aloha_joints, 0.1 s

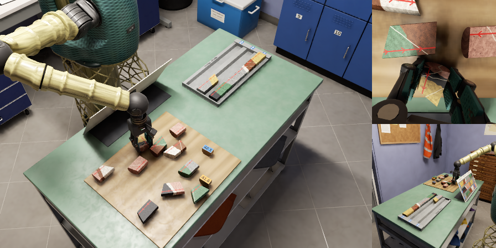R joints 147 62 16 118 -78 -63 60, 599 -452 44, 0 -1 -100, -40 -92 1, 47. Torso joints 610. Base. Camera 1223 -1081 1210, -35 54 -77, 84 54 0
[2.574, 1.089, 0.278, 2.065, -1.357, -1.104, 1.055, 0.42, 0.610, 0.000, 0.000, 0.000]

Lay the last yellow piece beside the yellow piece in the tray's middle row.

[2.594, 1.090, 0.275, 2.066, -1.345, -1.117, 1.049, 0.35, 0.610, 0.000, 0.000, 0.000]
